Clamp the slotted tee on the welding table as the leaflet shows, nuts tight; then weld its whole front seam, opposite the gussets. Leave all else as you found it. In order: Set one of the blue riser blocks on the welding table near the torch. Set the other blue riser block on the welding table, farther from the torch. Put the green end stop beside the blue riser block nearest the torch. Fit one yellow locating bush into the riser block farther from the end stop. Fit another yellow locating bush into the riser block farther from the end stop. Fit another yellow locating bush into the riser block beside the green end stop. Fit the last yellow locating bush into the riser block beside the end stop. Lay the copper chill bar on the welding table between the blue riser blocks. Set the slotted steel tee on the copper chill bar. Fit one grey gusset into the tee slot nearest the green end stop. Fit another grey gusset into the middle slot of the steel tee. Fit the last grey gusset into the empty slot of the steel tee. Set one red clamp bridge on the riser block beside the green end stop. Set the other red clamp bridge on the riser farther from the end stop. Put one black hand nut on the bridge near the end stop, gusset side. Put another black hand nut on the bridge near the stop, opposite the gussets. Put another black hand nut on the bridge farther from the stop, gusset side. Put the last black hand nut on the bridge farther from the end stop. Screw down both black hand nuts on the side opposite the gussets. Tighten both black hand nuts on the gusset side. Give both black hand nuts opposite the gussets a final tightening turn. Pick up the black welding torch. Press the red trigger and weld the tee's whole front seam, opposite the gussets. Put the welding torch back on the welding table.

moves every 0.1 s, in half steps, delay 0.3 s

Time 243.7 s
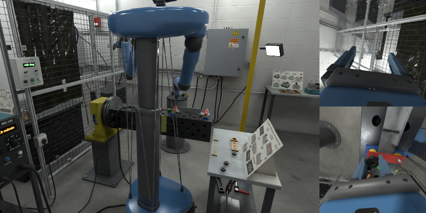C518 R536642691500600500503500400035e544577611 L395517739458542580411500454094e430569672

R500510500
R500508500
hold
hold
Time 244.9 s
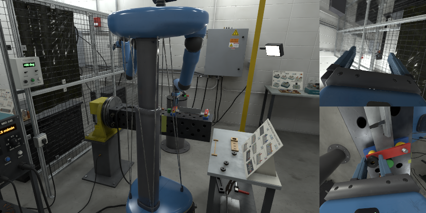C518 R536645691500600500449500414035e544577612 L395517739458542580411500454094e430569672

R499504501500618500500
R500504500500618500500
R500504500501618501500
R500504500501618501500
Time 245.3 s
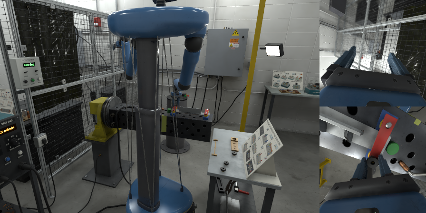C518 R536645690500600500401500485035e544577612 L395517739458542580411500454094e430569672

R499504501500618500500
R499504501500618500500
R500504500501616501500
R500504500501616501500
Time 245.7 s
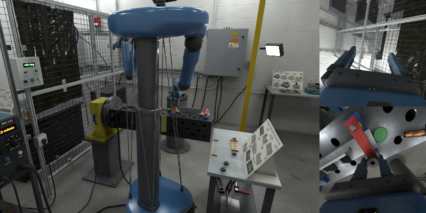C518 R536645691500600500426500567035e544577611 L394517739458542580411500454094e430569672

R500504500501618501500
R500504500501618501500
R500504500501618501500 L500500500
R500504500500618500500
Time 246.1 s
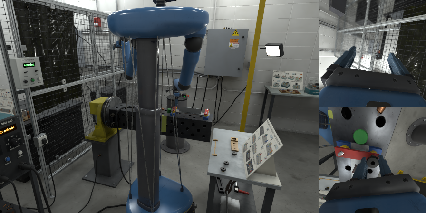C518 R536645691500600500494500600035e544577612 L395517739458542580411500454094e430569672

R500504500500610500500
R500504500500570500500
hold
hold
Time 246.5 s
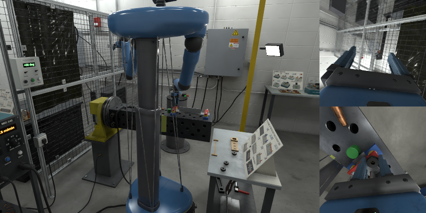C518 R536645691500600500580500560035e544577612 L395517739458542580411500454094e430569672

hold
R500500500
hold
hold
hold
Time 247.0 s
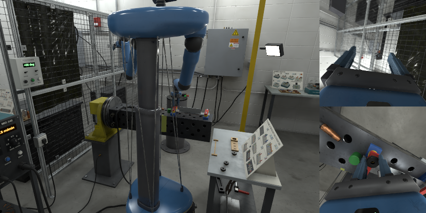C518 R536645691500600500594500533035e544577612 L394517739458542580411500454094e430569672

hold
hold
hold
hold
R500500500500500500511
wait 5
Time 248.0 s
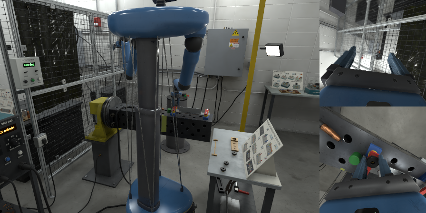C518 R536645691500600500594500533035e544577611 L395517739458542580411500454094e430569672

R501492499500500500511
R501468496
R509448486
R536448462500498500500
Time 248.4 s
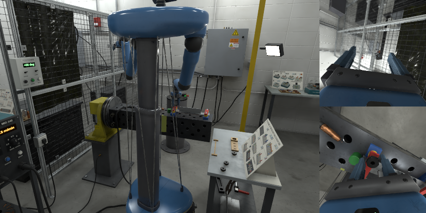C518 R536645691500600500594500533053e544577612 L394517739458542580411500454094e430569672

R565458440500494500500
R583472428500492500500
R589486425500490500500
R590496424497488500500
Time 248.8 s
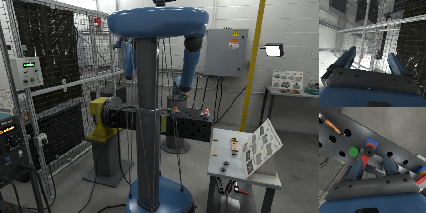C518 R541635685500600501594500534057e546580607 L394517740458542580411500454094e430569672

R590502424497488500500
R589506422499488499500
R586510422499488499500
R585512418499486499500
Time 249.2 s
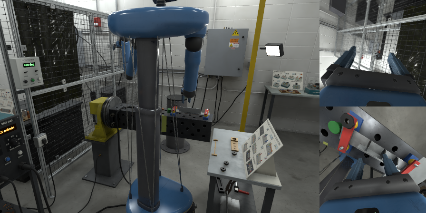C518 R561632669499600501591500541057e552586592 L395517739458542580411500454094e430569672

R582514415499486499500
R579516415499486499500
R576520412500484500500
R574522409500484500500
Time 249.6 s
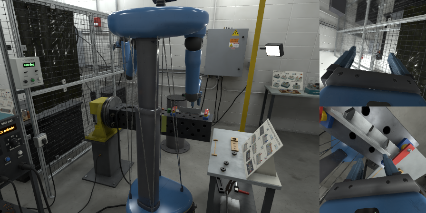C518 R579635652500600501587500550057e554590578 L394517739458542580411500454094e430569672

R568524406500484497500
R564528405500484497500
R561532405499482499500
R557536403499482499500
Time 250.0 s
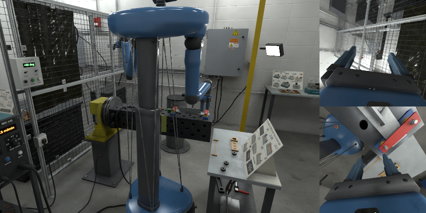C518 R594638635499600501581500558057e553591567 L395517739458542580411500454094e430569672

R552540402499482499500
R550544402499482499500
R547548402497482497500
R542554403497482497500
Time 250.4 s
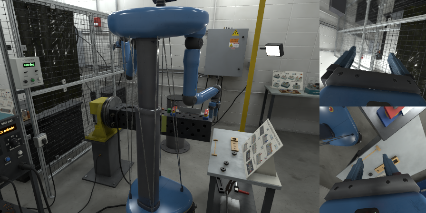C518 R608646612499600501572500570057e548592560 L394517739458542580411500454094e430569672

R540558403499482499500
R537562406499482499500
R537564409499482499500
R538568410499484499500
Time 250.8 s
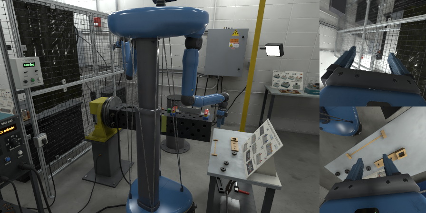C518 R617655593499600501563500578057e544591560 L395517739458542580411500454094e430569672

R541570416499486499500
R542570426499488499500
R546564438499490499500
R545552457499492499500
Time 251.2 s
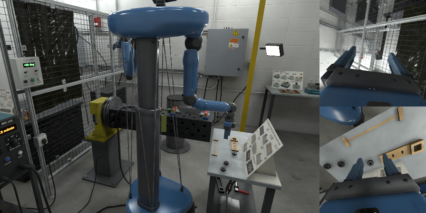C518 R625669573499600501552499585057e548592562 L394517739458542580411500454094e430569672

R537538475
R521520488499498499500
hold
hold
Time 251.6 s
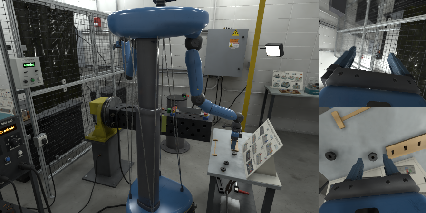C518 R635684559500600501545499589057e562591562 L395517739458542580411500454094e430569672

hold
R499520499497500500500
R499538499
R500542500
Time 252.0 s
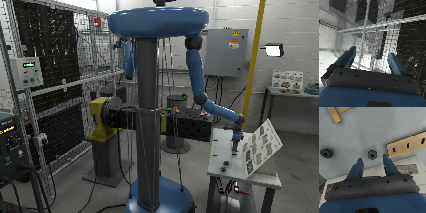C518 R637686558500600501545499589057e566590561 L395517739458542580411500454094e430569672

R501538499
R501532499
R500522500
R499510499
